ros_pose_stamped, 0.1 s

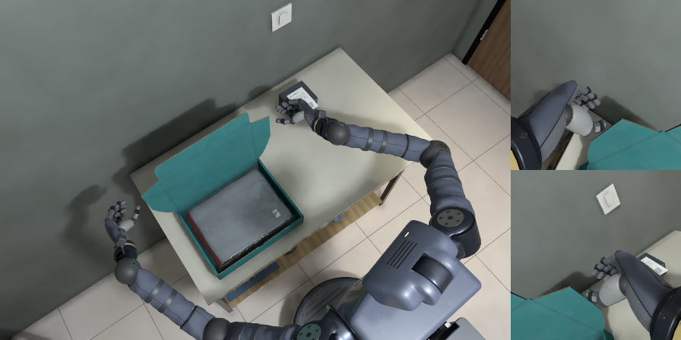R 701 -163 1122, 60 70 -38, 76 -65 0, 32, tips 15 24 125, 21 70 126, 4 70 126, -13 71 122, -27 73 109. L 733 410 1126, 53 -76 -37, -82 -57 0, 32, tips 15 -23 125, 21 -70 125, 4 -71 126, -12 -71 122, -28 -74 109. Base. Camera 102 300 2336, 36 -20 -91, -61 -79 -6
right_pose: {position: {x: 0.7005, y: -0.1627, z: 1.1220}, orientation: {x: -0.754, y: -0.345, z: -0.507, w: 0.234}}
right_gripper: {position: 0.0317}
right_thumb: {thumb_x: 0.0146, thumb_y: 0.0236, thumb_z: 0.1245}
right_index: {index_x: 0.0209, index_y: 0.0702, index_z: 0.1258}
right_middle: {middle_x: 0.0038, middle_y: 0.0703, middle_z: 0.1257}
right_ring: {ring_x: -0.0127, ring_y: 0.0712, ring_z: 0.1217}
right_little: {little_x: -0.0271, little_y: 0.0729, little_z: 0.1095}
left_pose: {position: {x: 0.7330, y: 0.4102, z: 1.1256}, orientation: {x: 0.733, y: -0.387, z: 0.496, w: 0.259}}
left_gripper: {position: 0.0325}
left_thumb: {thumb_x: 0.0153, thumb_y: -0.0232, thumb_z: 0.1245}
left_index: {index_x: 0.0208, index_y: -0.0704, index_z: 0.1251}
left_middle: {middle_x: 0.0040, middle_y: -0.0710, middle_z: 0.1255}
left_ring: {ring_x: -0.0122, ring_y: -0.0711, ring_z: 0.1216}
left_little: {little_x: -0.0279, little_y: -0.0736, little_z: 0.1095}
base: {forward: 0.0000, left: 0.0000, turn_left: 0.000}

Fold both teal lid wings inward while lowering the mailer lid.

right_pose: {position: {x: 0.7015, y: -0.1349, z: 1.1219}, orientation: {x: -0.749, y: -0.355, z: -0.504, w: 0.241}}
right_gripper: {position: 0.0189}
right_thumb: {thumb_x: 0.0156, thumb_y: 0.0286, thumb_z: 0.1235}
right_index: {index_x: 0.0209, index_y: 0.0662, index_z: 0.1248}
right_middle: {middle_x: 0.0038, middle_y: 0.0683, middle_z: 0.1247}
right_ring: {ring_x: -0.0126, ring_y: 0.0642, ring_z: 0.1217}
right_little: {little_x: -0.0271, little_y: 0.0654, little_z: 0.1094}
left_pose: {position: {x: 0.7306, y: 0.3824, z: 1.1234}, orientation: {x: 0.730, y: -0.394, z: 0.493, w: 0.263}}
left_gripper: {position: 0.0125}
left_thumb: {thumb_x: 0.0153, thumb_y: -0.0342, thumb_z: 0.1245}
left_index: {index_x: 0.0208, index_y: -0.0594, index_z: 0.1251}
left_middle: {middle_x: 0.0040, middle_y: -0.0590, middle_z: 0.1256}
left_ring: {ring_x: -0.0122, ring_y: -0.0601, ring_z: 0.1216}
left_little: {little_x: -0.0279, little_y: -0.0616, little_z: 0.1095}
base: {forward: -0.0001, left: 0.0000, turn_left: 0.000}
